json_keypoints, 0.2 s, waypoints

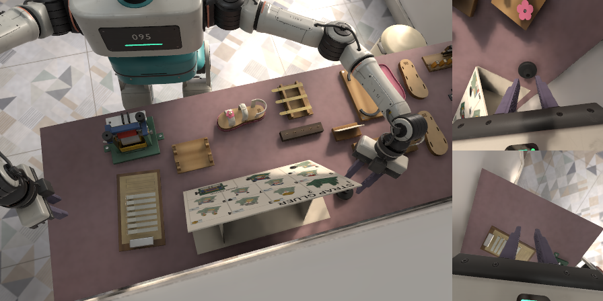R 560 -229 163, 0 0 -100, -89 -45 0, 34. L 532 582 68, 30 -21 -93, 57 82 0, 39. Base. Camera 727 152 999, -33 6 -94, 8 100 4
{"right": {"points": [559.7, -229.0, 283.3, 584.1, -217.2, 163.3, 536.1, -241.4, 163.2]}, "left": {"points": [495.7, 607.3, 179.0, 548.8, 606.0, 67.4, 515.1, 557.4, 67.6]}, "base": [0.0, 0.0, 0.000]}

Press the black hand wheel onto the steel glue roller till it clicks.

{"right": {"points": [559.8, -229.5, 283.2, 584.0, -217.0, 163.3, 536.2, -241.5, 163.2]}, "left": {"points": [498.7, 607.7, 147.7, 551.7, 606.4, 36.0, 518.0, 557.8, 36.2]}, "base": [0.3, 0.1, 0.000]}
